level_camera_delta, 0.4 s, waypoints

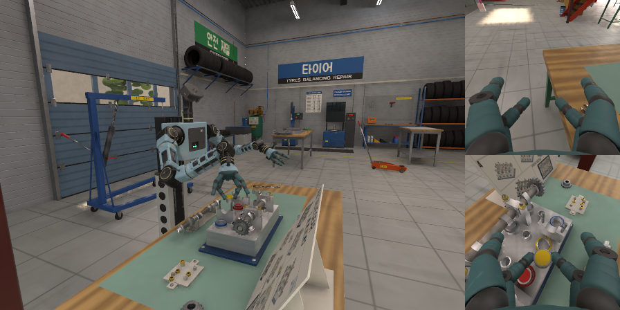R -14 307 884, 8 68 -73, -99 -1 -11, 112, tips 19 -66 131, 19 66 131, -19 20 132, -19 -20 132. L 342 319 1566, 73 47 -50, -56 0 -83, 112, tips 19 66 131, 19 -66 131, -19 -28 131, -19 29 131. Base. Camera 463, 0 17 99, 100 1 0

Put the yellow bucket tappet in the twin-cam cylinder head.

R504505503500500500499m500483495r500517494 L500500500i500500500m500499500r500500500 B500500500
